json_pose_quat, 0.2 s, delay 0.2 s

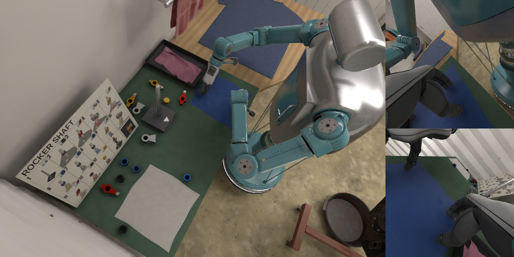R 490 -59 26, 5 -1 -100, 28 96 0, 53, tips 15 13 124, 21 80 125, 3 81 125. L 325 -2 27, 5 -1 -100, 28 96 0, 52, tips 15 -14 125, 21 -80 125, 4 -81 126. Base. Camera 525 671 1012, -1 -44 -90, -97 -21 11
{"right": {"position": [0.490, -0.059, 0.026], "rotation": [0.026, 0.142, 0.990, -0.004], "gripper": 0.053, "thumb": [0.015, 0.013, 0.124], "index": [0.021, 0.080, 0.125], "middle": [0.003, 0.081, 0.125]}, "left": {"position": [0.325, -0.002, 0.027], "rotation": [0.026, 0.143, 0.989, -0.003], "gripper": 0.052, "thumb": [0.015, -0.014, 0.125], "index": [0.021, -0.080, 0.125], "middle": [0.004, -0.081, 0.126]}, "base": [0.000, 0.000, 0.000]}

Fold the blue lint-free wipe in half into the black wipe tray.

{"right": {"position": [0.490, -0.059, 0.018], "middle": [0.004, 0.081, 0.125]}, "left": {"position": [0.326, -0.001, 0.018], "thumb": [0.015, -0.013, 0.125], "index": [0.021, -0.080, 0.126]}}
